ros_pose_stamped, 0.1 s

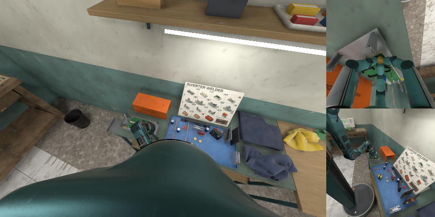R 376 196 42, 17 26 -95, -44 88 16, 12, tips 0 -18 152, 15 8 152, -7 4 149. Base. Camera 98 12 852, 53 10 -84, 19 -98 0
pose: {position: {x: 0.3761, y: 0.1961, z: 0.0420}, orientation: {x: -0.217, y: 0.963, z: 0.109, w: 0.115}}
gripper: {position: 0.0118}
thumb: {thumb_x: 0.0000, thumb_y: -0.0178, thumb_z: 0.1517}
index: {index_x: 0.0145, index_y: 0.0084, index_z: 0.1521}
middle: {middle_x: -0.0070, middle_y: 0.0040, middle_z: 0.1493}
base: {forward: 0.0000, left: 0.0000, turn_left: 0.000}

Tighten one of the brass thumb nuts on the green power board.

pose: {position: {x: 0.3790, y: 0.1956, z: 0.0420}, orientation: {x: -0.051, y: 0.986, z: 0.088, w: 0.132}}
gripper: {position: 0.0000}
thumb: {thumb_x: 0.0000, thumb_y: -0.0118, thumb_z: 0.1487}
index: {index_x: 0.0055, index_y: 0.0034, index_z: 0.1471}
middle: {middle_x: -0.0030, middle_y: 0.0020, middle_z: 0.1463}
base: {forward: -0.0002, left: 0.0000, turn_left: 0.000}
